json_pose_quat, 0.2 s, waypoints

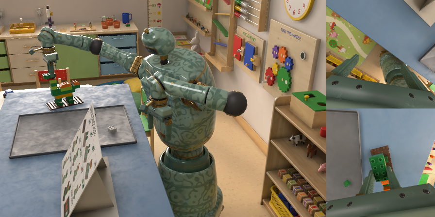R 523 -538 187, 2 2 -100, -9 -100 -2, 31. L 393 300 164, 0 0 -100, 0 -100 0, 110. Base. Camera 1142 1389 893, -52 -74 -43, -82 58 0
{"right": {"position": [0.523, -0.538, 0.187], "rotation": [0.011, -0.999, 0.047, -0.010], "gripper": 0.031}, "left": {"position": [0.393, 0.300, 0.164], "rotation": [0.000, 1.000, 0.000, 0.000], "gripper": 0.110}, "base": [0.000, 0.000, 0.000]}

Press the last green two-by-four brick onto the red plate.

{"right": {"position": [0.524, -0.537, 0.181], "rotation": [0.011, -0.999, 0.047, -0.009], "gripper": 0.000}, "left": {"position": [0.393, 0.300, 0.163]}}
